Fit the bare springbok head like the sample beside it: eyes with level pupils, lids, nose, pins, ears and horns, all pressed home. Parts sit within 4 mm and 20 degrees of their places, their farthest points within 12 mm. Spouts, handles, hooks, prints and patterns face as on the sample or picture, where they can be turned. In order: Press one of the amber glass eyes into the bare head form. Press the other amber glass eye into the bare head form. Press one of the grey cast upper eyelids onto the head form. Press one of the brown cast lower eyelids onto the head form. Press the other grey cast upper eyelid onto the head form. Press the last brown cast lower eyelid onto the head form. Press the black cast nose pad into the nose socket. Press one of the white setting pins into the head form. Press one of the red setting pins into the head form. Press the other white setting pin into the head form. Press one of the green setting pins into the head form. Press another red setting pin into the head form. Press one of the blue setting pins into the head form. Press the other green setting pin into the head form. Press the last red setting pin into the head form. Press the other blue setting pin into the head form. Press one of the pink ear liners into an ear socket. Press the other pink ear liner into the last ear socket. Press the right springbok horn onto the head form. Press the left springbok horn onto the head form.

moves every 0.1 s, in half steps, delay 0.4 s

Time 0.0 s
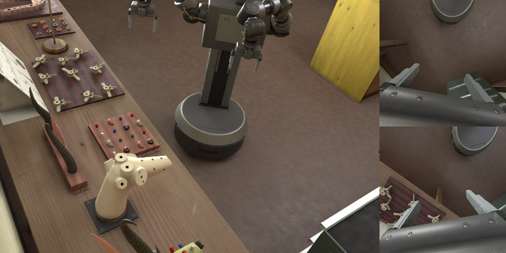C543 R469732668500600500600500492110e475664731 L593739612500600500600500492110e630676668

hold
R500494500 L500496500
R500482500e500484500 L500484500e500484500
R500466500e500466500 L500466500e500466500
R502452500e502452500 L502450500e500452502
R502444502e506450499 L502444502e495452505
R502448500e504452499 L500448500e495454503
R500452500e502454500 L500452500e498456502
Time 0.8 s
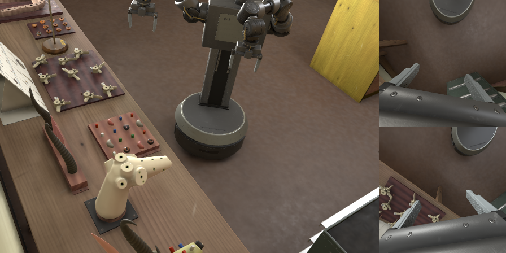C543 R469731668500600500600500492110e475663731 L593738612500600500600500491110e630675668

R500454500e500454500 L500454500e498456500
R500454500e500456500 L500456500e500456500
R500456500e500456500 L500456500e500456500
R500458500e498456500 L502456500e502456498
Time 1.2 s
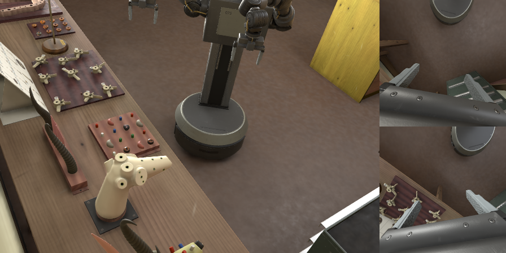C543 R469719668500600500600500492110e476654731 L593726612500600500600500491110e629666669

R500466500e492460500 L500464500e508456493
R502480500e489474502 L500480500e510470492
hold
R500500500
